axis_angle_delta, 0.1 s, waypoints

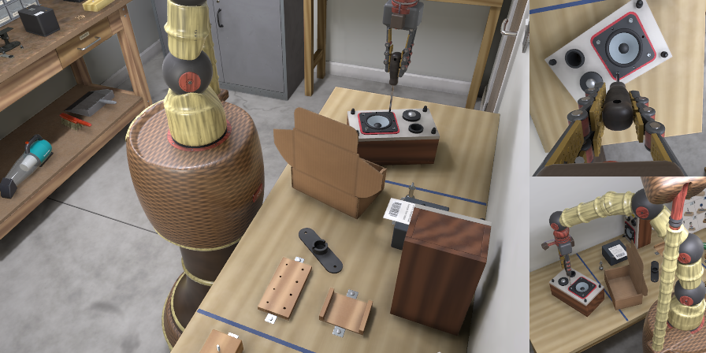R 497 345 271, 0 -1 -100, -99 11 0, 29. Base. Camera 692 -876 935, -35 66 -66, 91 41 -7

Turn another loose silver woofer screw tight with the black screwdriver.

position: 0.1 -0.2 -0.6; rotation: 0.00 0.00 -1.00 36.0; gripper: 2.1
base: 0.1 0.1 -0.1
